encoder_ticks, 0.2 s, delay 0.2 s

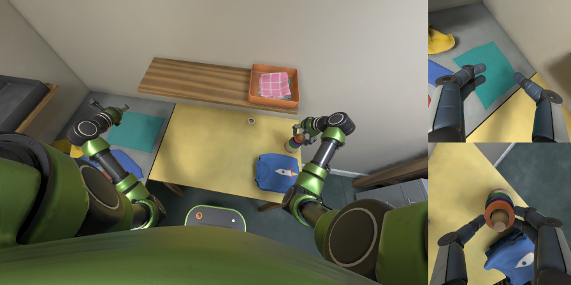R joints 26 15 93 37 -91 111, 565 -387 120, 5 -5 -100, -67 -74 0, 42, tips 0 -31 145, 12 30 147, -12 27 146. L joints 47 -1 126 50 -79 88, 488 503 270, 59 40 -71, 70 -69 20, 47, tips 0 33 145, 12 -31 146, -12 -32 147. Torso joints 663. Base. Camera 96 8 869, 45 6 -89, 13 -99 0
2347,2221,3105,2472,1013,3311,42,0,-31,145,12,30,147,-12,27,146,2583,2032,3485,2616,1144,3050,47,0,33,145,12,-31,146,-12,-32,147,663,0,0,2048

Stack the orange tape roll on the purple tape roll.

2347,2218,3091,2472,1026,3301,28,0,-18,143,12,19,145,-12,17,144,2583,2032,3485,2616,1144,3050,47,0,33,145,12,-31,146,-12,-31,147,663,0,0,2048
